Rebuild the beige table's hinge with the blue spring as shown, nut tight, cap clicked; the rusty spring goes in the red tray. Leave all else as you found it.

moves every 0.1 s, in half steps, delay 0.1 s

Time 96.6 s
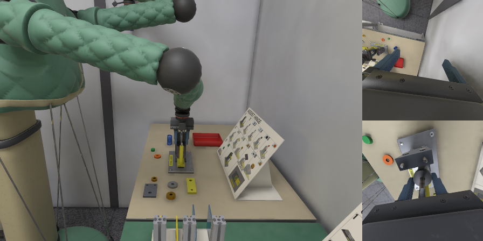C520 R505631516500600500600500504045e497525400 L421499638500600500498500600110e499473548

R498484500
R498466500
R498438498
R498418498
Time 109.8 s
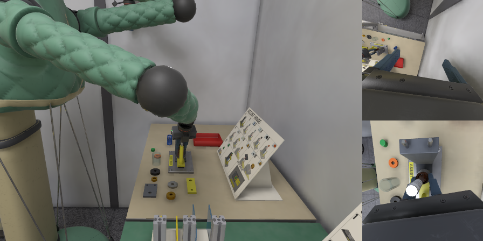C520 R505634516491592538597500523029e489533381 L421499638500600500498500600110e499473548

R498412500e508454490
R498394500e510442490
R497386497e507444487
R496390499500500500500e505448487
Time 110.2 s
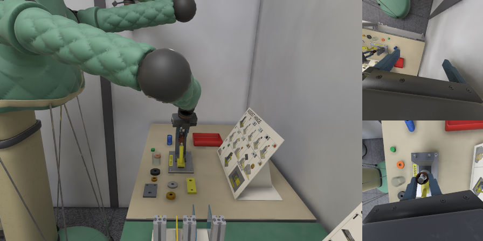C520 R505615516491592538597500523029e490522378 L421499638500600500498500600110e499473548

R498390500e505446489
R506402511
R520428531
R534456559
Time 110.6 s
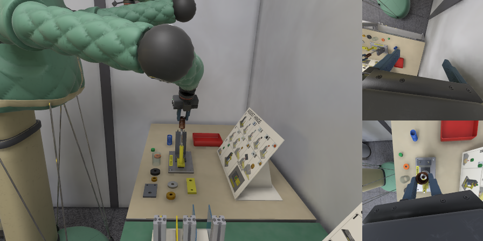C520 R507596519491592538597500523029e492512378 L421499638500600500498500600110e499473548

R547480582
R557494594
R559498597e531514603
R557496594e526514604
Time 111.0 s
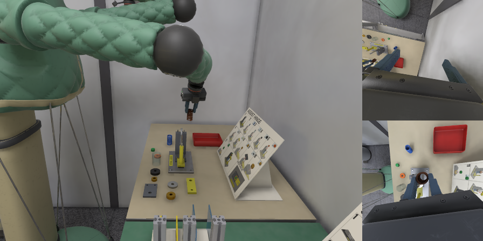C520 R518594536490592538597501523029e498513395 L422499639500600500498500600110e499473547

R557494596e523514610
R557496593
R557496592
R557500593
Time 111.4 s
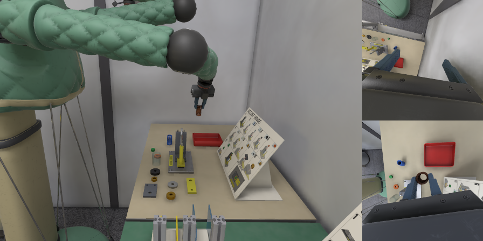C520 R530594557490592538597501524029e502514417 L421499639500600500498500600110e499473548

R557508593
R555528586
R549552576
R537578555
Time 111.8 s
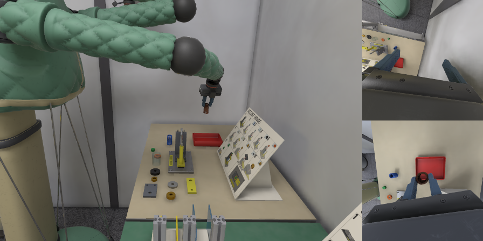C520 R542599575490592538597501524029e502521439 L421499639500600500498500600110e499473547

R520596531
R510608512
R502608502
R499596496
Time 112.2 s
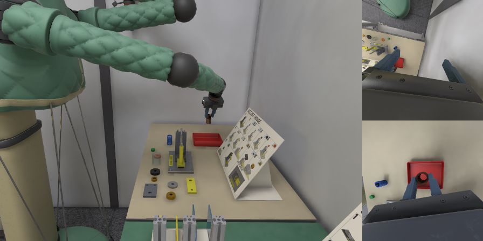C520 R545620580490592538597500524029e498533448 L421499638500600500498500600110e499473547

R497574495
R497540495
R497516497
hold
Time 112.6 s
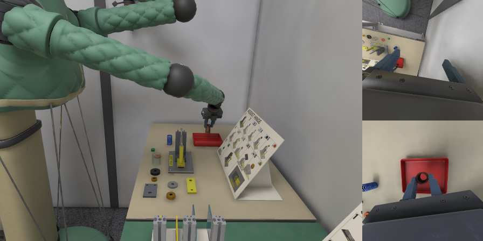C520 R545631580491592538597500523029e496540451 L421499639500600500498500600110e499473547

hold
hold
hold
R498512498
R498532498
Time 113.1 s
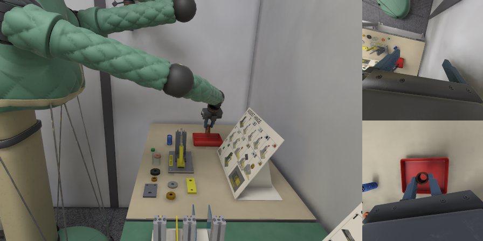C520 R545632580491592538597500523029e495540451 L421499638500600500498500600110e499473547

R497550497
R498552498
R497542497
R496524499
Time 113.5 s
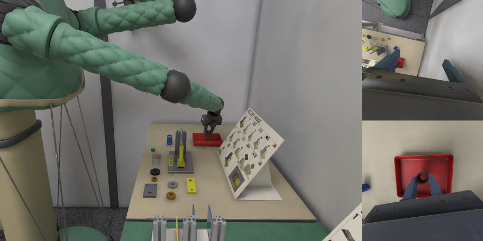C520 R545643580490592538597500523029e492547454 L421499639500600500498500600110e499473547

R498508498
hold
hold
hold
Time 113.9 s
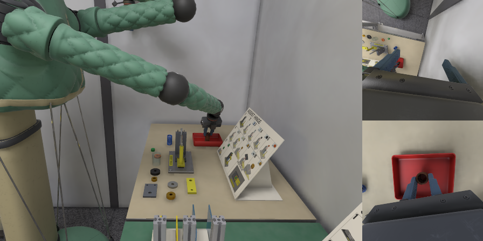C520 R545644580491592538597500523029e492548455 L421499638500600500498500600110e499473547

R497502497500500500524
hold
hold
hold
hold
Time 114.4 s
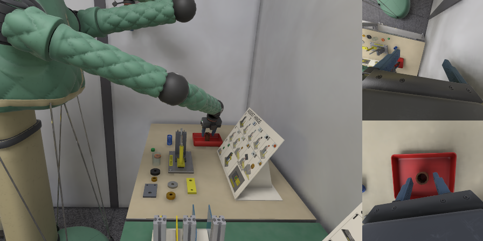C520 R545645580491592538597500523053e492548455 L422499639500600500498500600110e499473547

hold
R497490497
R495474497
R487456495
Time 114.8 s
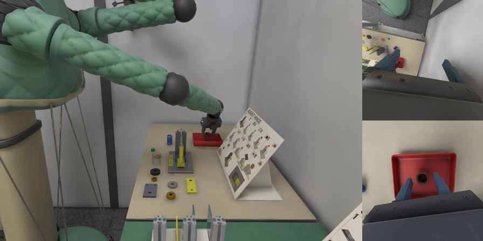C520 R545643580491592538597500523053e492547454 L421499639500600500498500600110e499473547

R463436490e518466475
R434426483
R409436478
R391458474
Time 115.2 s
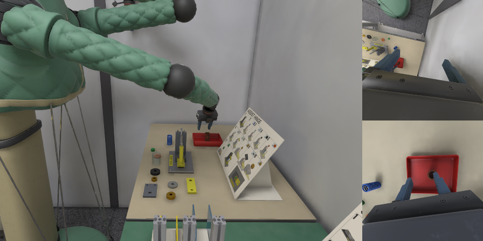C520 R533631577491592538597499523053e497537443 L421499638500600500498500600110e499473547

R385474475
R383482474
R381484474
R383492474
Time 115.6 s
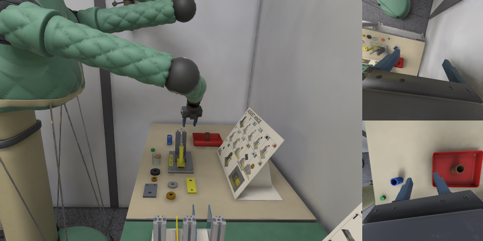C520 R510627572491592539597499523053e499533433 L421499639500600500498500600110e499473547

R385506475
R395522477e496516491
R424536481
R461538489
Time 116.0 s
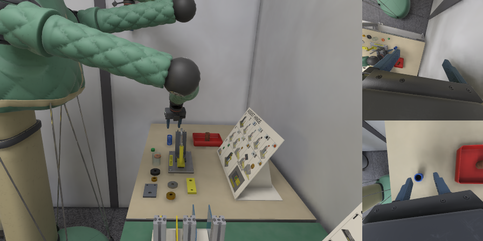C520 R490631568491592538597499523053e499534429 L421499638500600500498500600110e499473547

R487524495
hold
hold
hold
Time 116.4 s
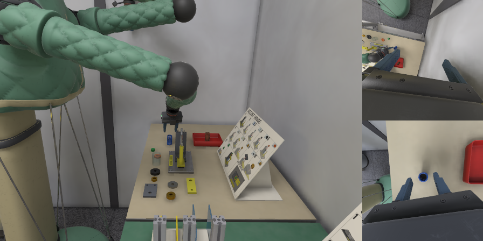C520 R489635567491592538597500523053e498536429 L422499639500600500498500600110e499473547

R497510497
R497524497
R496538499
R498542500
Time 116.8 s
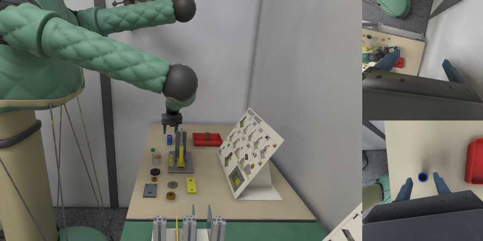C520 R489639567491592538597500523053e497539430 L421499638500600500498500600110e499473547

R498536498
R498520498
R496508499
hold
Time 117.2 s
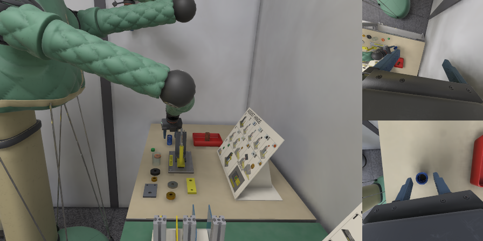C520 R489645567491592538597500523053e496543431 L421499639500600500498500600110e499473547

hold
hold
R498496498500500500460
R498496498500500500460
R498496498500500500460
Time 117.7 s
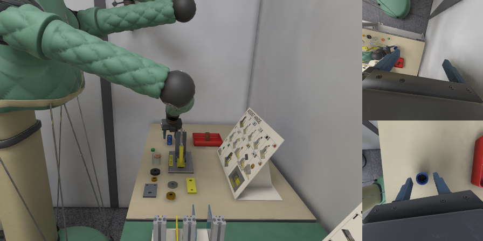C520 R489645567491592538597500523039e496543431 L421499639500600500498500600110e499473547

R498496498500500500461
hold
hold
R496488499
R496470499
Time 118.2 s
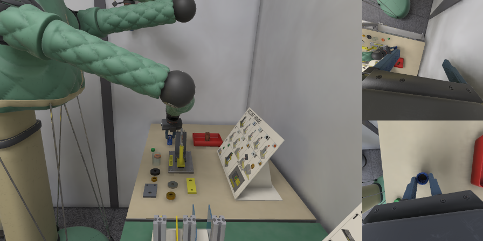C520 R489645567491592538597500523030e496543431 L421499639500600500498500600110e499473547

R498442498
R498412498e516450493
R498392498
R496384499
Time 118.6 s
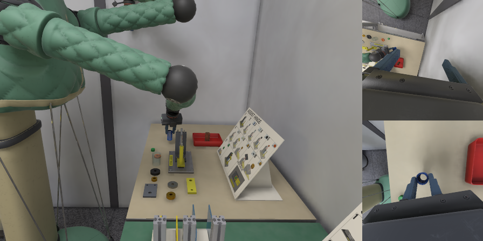C520 R489632567491592538597500523030e499533429 L421499638500600500498500600110e499473547

R497388495
R500386492
R505388479e511434478
R509396459e508436457
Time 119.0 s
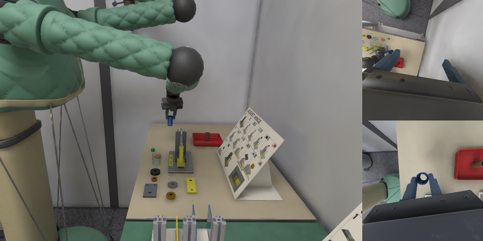C520 R489609566491592538597500523030e502520424 L421499639500600500498500600110e499473547

R519416434
R523442413
R531464398500500500500
R532484392
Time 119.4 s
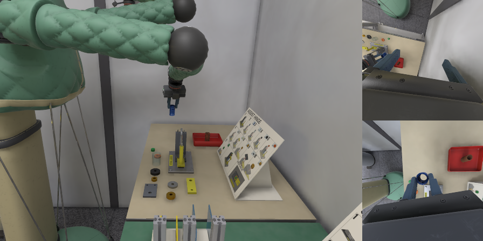C520 R493594553491592538597500523030e501510407 L421499638500600500498500600110e499473547

R532494392e478492405
R530498394
R531498394
R528500400
